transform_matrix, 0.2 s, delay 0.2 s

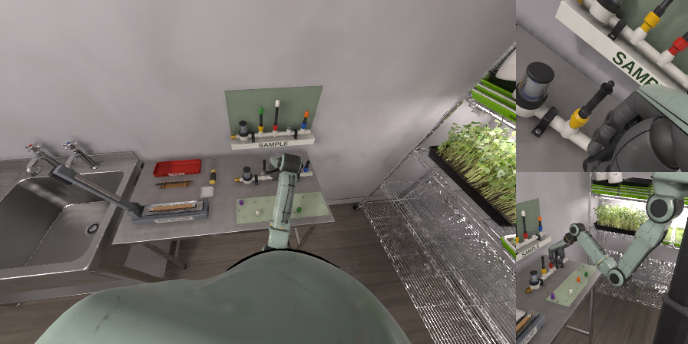R 623 182 118, 0 0 -100, 86 52 0, 4, tips 20 43 148, 31 67 150, 8 65 149, -13 49 72. Base. Head 25 51. Camera 100 32 818, 57 27 -78, 42 -91 0
matrix: -0.516 0.857 -0.002 0.623 0.857 0.516 0.000 0.182 0.001 -0.002 -1.000 0.118; gripper: 0.004; thumb: 0.020 0.043 0.148; index: 0.031 0.067 0.150; middle: 0.008 0.065 0.149; ring: -0.013 0.049 0.072
base: 0.000 0.000 0.000
head: 0.435 0.890

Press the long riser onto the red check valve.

matrix: -0.515 0.857 0.003 0.692 0.857 0.515 0.001 0.184 0.000 0.003 -1.000 0.149; gripper: 0.000; thumb: 0.021 0.053 0.145; index: 0.030 0.061 0.148; middle: 0.008 0.061 0.147; ring: -0.013 0.050 0.068
head: 0.433 0.890
